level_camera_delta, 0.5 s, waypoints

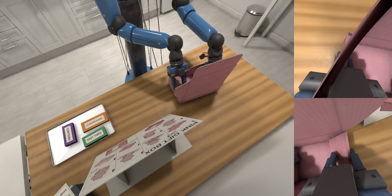R 137 621 411, 17 87 -47, -94 0 -34, 46. L 347 668 469, 16 88 -45, -94 0 -33, 13. Base. Camera 692, -6 87 48, 100 6 0

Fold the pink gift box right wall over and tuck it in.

R500496502500501500499 L500502500500500500491 B500500500
